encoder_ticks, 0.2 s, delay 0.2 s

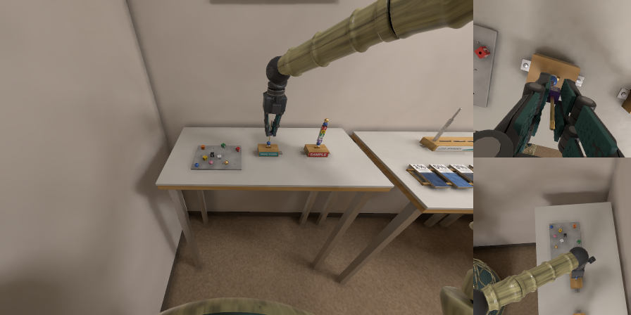R joints 140 16 30 91 -34 -62 32, 800 -124 122, 0 0 -100, 2 -100 0, 15. Torso joints 536. Camera 137 2 497, 78 2 -62, 3 -100 0
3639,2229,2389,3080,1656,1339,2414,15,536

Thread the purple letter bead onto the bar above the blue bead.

3621,2227,2382,3096,1644,1374,2423,10,536
